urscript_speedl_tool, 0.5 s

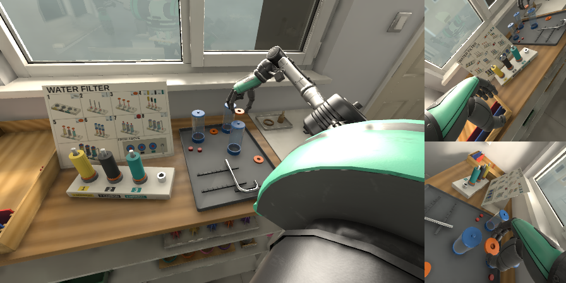R 130 356 637, 0 100 1, -100 0 -2, 36, tips 15 21 124, 23 72 126, 6 73 125, -10 41 60, -21 40 55. L -439 280 130, 1 100 0, -16 0 -99, 50, tips 15 -14 124, 21 -79 125, 4 -79 125, -12 -80 122, -27 -82 109. Base. Head -45 37. Camera 542, 3 64 77, 100 -5 0

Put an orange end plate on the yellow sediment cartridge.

speedl(in_tool([0.078, 0.215, -0.043, -0.01, 0.00, -0.43]), a=5) # right
rq_move(198) # right
set_thumb([0.000, 0.000, 0.000]) # right
set_index([0.000, 0.000, 0.000]) # right
set_middle([0.000, 0.000, 0.000]) # right
set_ring([0.000, 0.000, 0.000]) # right
set_little([0.000, 0.000, 0.000]) # right
speedl(in_tool([0.000, 0.000, 0.000, 0.00, 0.00, 0.00]), a=5) # left
rq_move(122) # left
set_thumb([0.000, 0.000, 0.000]) # left
set_index([0.000, 0.000, 0.000]) # left
set_middle([0.000, 0.000, 0.000]) # left
set_ring([0.000, 0.000, 0.000]) # left
set_little([0.000, 0.000, 0.000]) # left
set_base([0.000, 0.000, 0.000])
set_head([0.00, 0.00])
